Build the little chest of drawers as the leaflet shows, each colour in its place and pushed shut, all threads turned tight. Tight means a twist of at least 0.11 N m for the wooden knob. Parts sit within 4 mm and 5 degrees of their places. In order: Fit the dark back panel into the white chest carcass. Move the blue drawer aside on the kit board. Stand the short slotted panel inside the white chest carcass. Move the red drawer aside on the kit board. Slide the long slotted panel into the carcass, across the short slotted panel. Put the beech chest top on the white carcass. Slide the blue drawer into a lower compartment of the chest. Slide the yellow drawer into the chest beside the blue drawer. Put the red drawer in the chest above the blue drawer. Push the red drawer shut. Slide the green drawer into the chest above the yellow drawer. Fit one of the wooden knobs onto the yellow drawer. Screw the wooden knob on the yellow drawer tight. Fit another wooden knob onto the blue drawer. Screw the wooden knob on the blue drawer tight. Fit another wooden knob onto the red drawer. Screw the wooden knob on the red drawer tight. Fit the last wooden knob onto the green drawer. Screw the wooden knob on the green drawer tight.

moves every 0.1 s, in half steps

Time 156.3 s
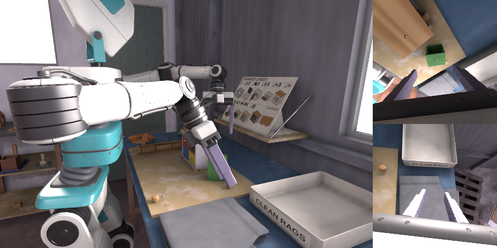C513 R527570377547588494516485403054e452512320 L533561466494594467599500484106e474497532

R501498506 L499500504
L498498503
hold
hold
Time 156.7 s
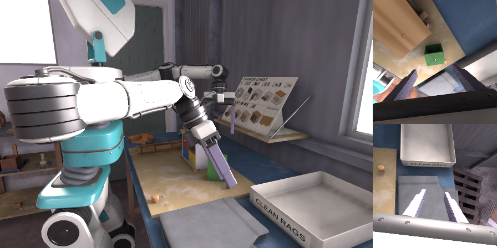C513 R527570377547588494516485402054e452512320 L533561466495594466599500484106e475497532

hold
hold
L500510500
L500522497
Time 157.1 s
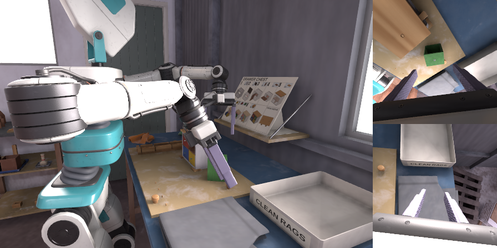C513 R527570377547588494516485402054e452512320 L533562466495594466599500484106e475498532

L500540497
L499556494
L501568493
L499568492500498500500e505528497
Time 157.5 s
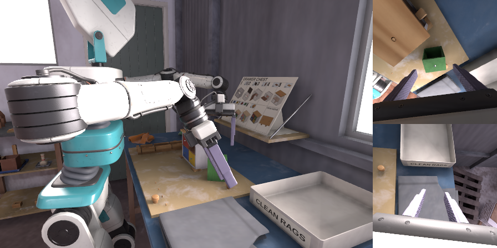C513 R527570377547588494516485402054e452512320 L533575464495594466599500484106e476504532

L497562490e505522494
L497554488
L498548486
L500540487
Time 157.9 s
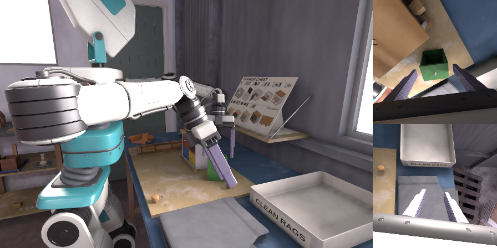C513 R527570377547588494516485402054e452512320 L532587461495594466599500485106e477510530

L497528490
L499514494500500500466
L500506497
L500504500
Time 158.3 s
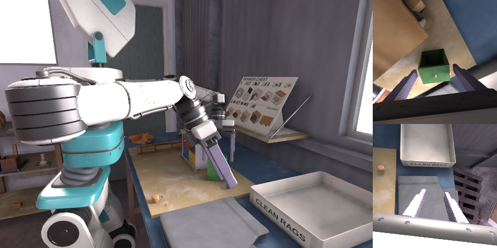C513 R527570377547588494516485402054e452512320 L532590460495594466599500484106e478512529

hold
L500502500
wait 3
L500500500500500500491
hold
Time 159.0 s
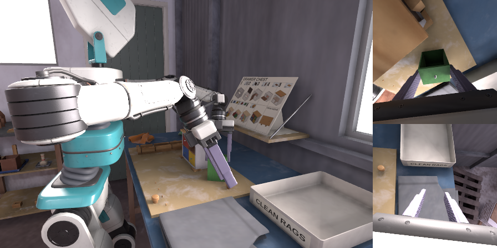C513 R527570377547588494516485402054e452512320 L532590460495594466599500485079e478512529

hold
L500494500
L500486500
L500472500
L500458500
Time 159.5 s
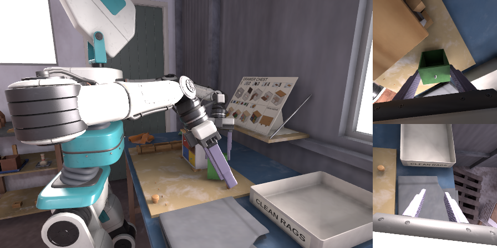C513 R527570377547588494516485402054e452512320 L532587460495594466599500485079e478511529

L500448500e497466500
L498448499
L498460499
L500474500
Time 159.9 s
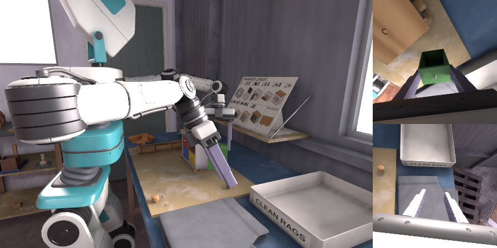C513 R527570377547588494516485402054e452512320 L532578460495594466599500485079e477505529

hold
L500496500
L500500500
hold
B499500500
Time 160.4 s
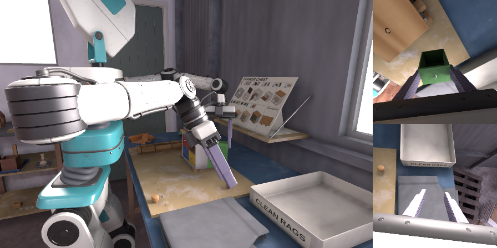C513 R527570377547588494516485402054e452512320 L532575460495594466599500485079e477504529

B491500494
B478500484
B463501473
L495494496 B452502465
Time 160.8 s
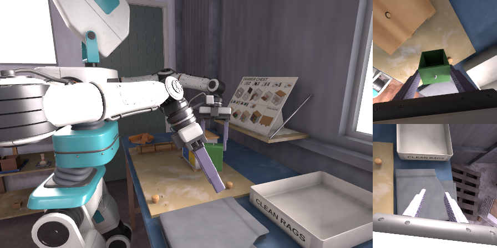C513 R515570370546588491511485402054e438512316 L524576453493594466598500480079e472504524

R494498498 L497496498 B445502461
B444502460
B448502463
R502500501 B457501469
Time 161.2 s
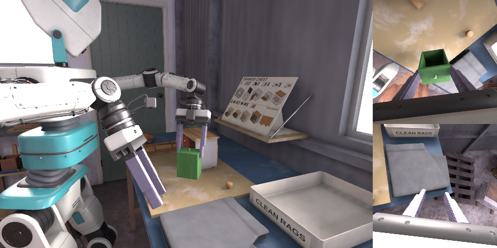C513 R484570356545588487501485401054e397512310 L502575437490594468595500470079e456504513

B470500477
B485500488
R506502502
R506502502 L505502504
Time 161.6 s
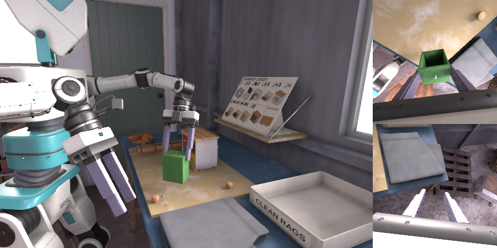C513 R467570350545588484495485401054e382512309 L490575430488594468593500464079e450504509

hold
hold
hold
hold
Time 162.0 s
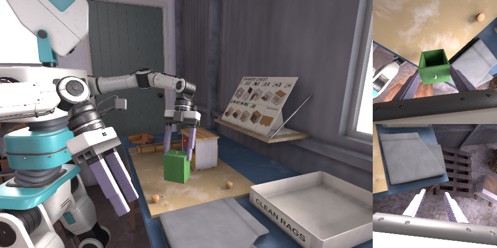C513 R468570350544588484495485401054e383512309 L490575430488594468593500465079e451504509

hold
L498500506502502494500
L497502513504506488500
L498506529507510478500
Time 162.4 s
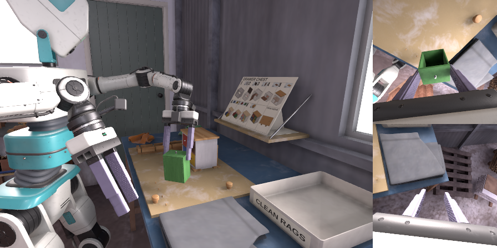C513 R468570350544588484495485401054e383512309 L490576432493595471592495461079e450503511

L496510540513514467500
L493510551519518459500
L493510558523520454500e480442532
L492512562526522454500e477438520
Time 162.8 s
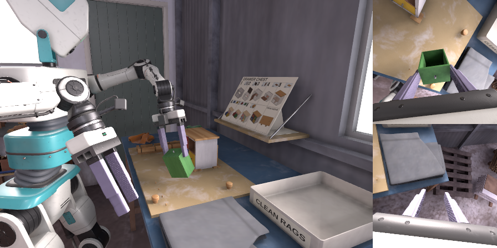C513 R468570350544588484495485401054e383512309 L489578442518597483582475449079e447493520

L492510562530522455500e479446504
L492508562535520456500
L492508562536520457500
L491508564539518460500
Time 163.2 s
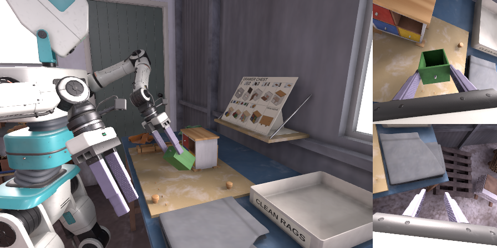C513 R468570350544588484495485401054e383512309 L487580458552585503559466427079e443482519

L491506564541516461500
L490504561544516461500e510512455
L490502561545514462500e521538458
L489502560546510465500e528564464
